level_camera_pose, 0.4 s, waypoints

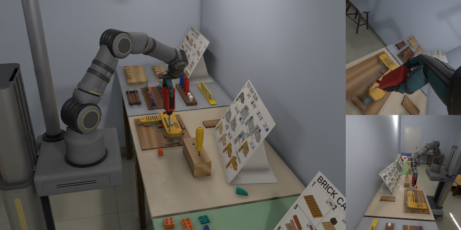R -25 665 1485, 0 100 1, -32 -1 95, 35, tips 7 13 104, 19 59 105, 6 62 105. Base. Camera 901, 0 46 89, 100 1 0
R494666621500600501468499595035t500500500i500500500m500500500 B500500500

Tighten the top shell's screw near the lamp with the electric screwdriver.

R494666621500600500442500582020t521540484i498480493m498480492
